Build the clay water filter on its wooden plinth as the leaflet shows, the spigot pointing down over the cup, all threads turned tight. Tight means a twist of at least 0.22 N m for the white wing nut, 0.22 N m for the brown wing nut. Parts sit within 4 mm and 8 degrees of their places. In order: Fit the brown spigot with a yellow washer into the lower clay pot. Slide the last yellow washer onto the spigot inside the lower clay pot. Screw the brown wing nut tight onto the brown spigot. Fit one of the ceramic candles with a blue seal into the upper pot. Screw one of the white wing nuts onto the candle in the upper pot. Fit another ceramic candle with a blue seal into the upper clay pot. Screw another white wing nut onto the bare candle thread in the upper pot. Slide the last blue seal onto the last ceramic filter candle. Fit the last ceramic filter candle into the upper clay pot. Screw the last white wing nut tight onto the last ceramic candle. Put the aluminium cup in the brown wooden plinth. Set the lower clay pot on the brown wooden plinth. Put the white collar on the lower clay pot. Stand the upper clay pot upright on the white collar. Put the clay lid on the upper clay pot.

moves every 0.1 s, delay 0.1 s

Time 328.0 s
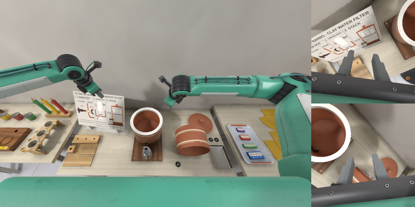C548 R521613356492589546558466575038e617558318 L422601357499594534572524435038e350547281 E500548

L501498499
hold
hold
hold
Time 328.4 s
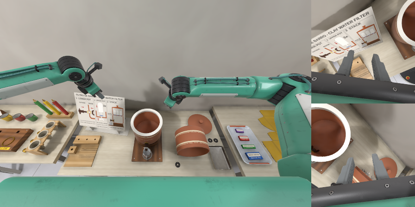C548 R521615356492589546558466575038e617560318 L422602357499594534572524435038e350548281 E500548

hold
B497500496
B489499486
B479498474
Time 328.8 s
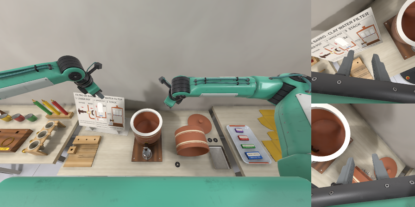C548 R521615355493589546558467575038e617560319 L422602357499594534572524435038e350548280 E500548

B470498464
B462497454
B455497444
B448498435
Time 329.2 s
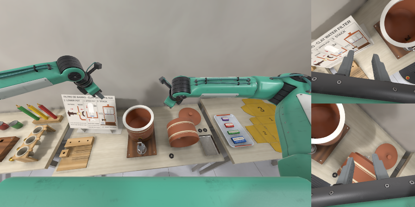C548 R521614355492589546558466575038e615559323 L422602356499594534572524435038e348548279 E500548

B443498429
B440498425
B437498422
B436498422
